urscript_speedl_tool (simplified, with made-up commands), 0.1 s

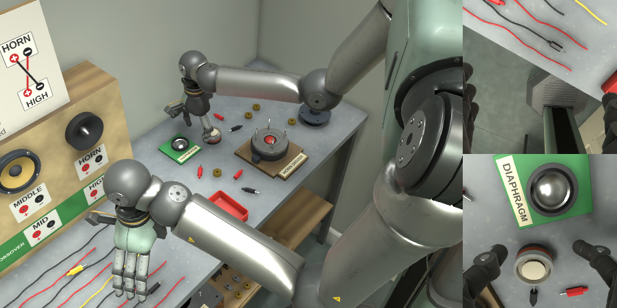R -89 939 1002, 0 100 1, -63 0 78, 67, tips 0 -43 145, 23 94 137, 0 42 146, -23 97 134. L -159 800 478, 0 100 0, 25 0 97, 126, tips 0 76 145, 23 -74 147, 0 -74 147, -23 -74 147. Base. Camera 1001, 1 72 69, 100 -1 0

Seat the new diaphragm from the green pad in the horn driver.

right: speedl(in_tool([0.144, 0.049, -0.011, 0.01, -0.02, -0.42]), a=5)
right: rq_move(117)
right: set_thumb([0.000, 0.000, 0.000])
right: set_index([0.000, 0.000, 0.000])
right: set_middle([0.000, 0.000, 0.000])
right: set_ring([0.000, 0.023, -0.027])
left: speedl(in_tool([0.000, 0.000, 0.000, 0.00, 0.00, 0.00]), a=5)
left: rq_move(0)
left: set_thumb([0.000, 0.000, 0.000])
left: set_index([0.000, 0.000, 0.000])
left: set_middle([0.000, 0.000, 0.000])
left: set_ring([0.000, 0.000, 0.000])
set_base([0.000, 0.000, 0.00])
